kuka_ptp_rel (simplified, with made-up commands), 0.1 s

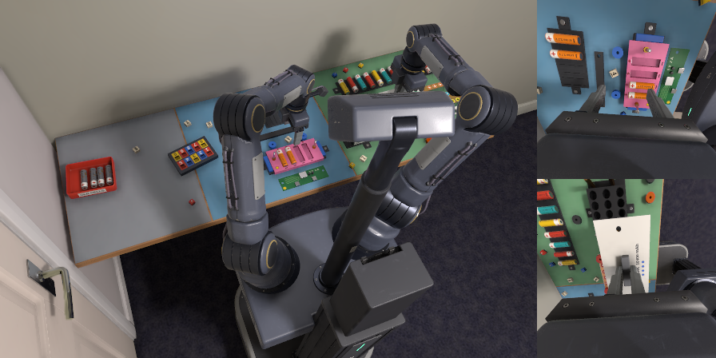R joints 45 3 31 97 -22 76 -100, 372 -382 197, 0 0 -100, -100 0 0, 13. L joints -36 43 5 88 -21 64 -38, 422 -62 97, 0 0 -100, -100 0 0, 74. Torso joints 429. Base. Camera -326 335 1202, 47 -21 -86, -35 -94 4

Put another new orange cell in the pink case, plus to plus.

R: PTP_REL {A1 0.01, A2 -0.05, A3 -0.01, A4 0.04, A5 0.03, A6 -0.02, A7 -0.02}
R: GRIP(0.4)
L: PTP_REL {A1 0.73, A2 3.36, A3 -0.04, A4 -6.20, A5 -0.04, A6 2.45, A7 -1.83}
